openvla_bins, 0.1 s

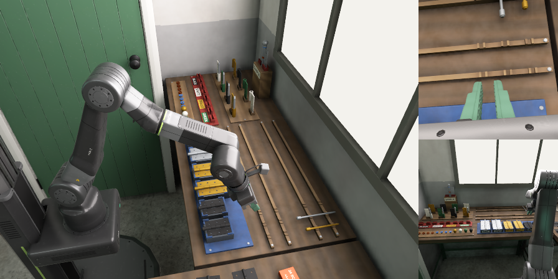R 144 207 1015, 45 63 64, 18 63 -75, 15. Base. Camera 881, -2 -77 -64

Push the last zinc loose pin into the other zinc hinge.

153 129 126 128 128 128 36 128 128 128
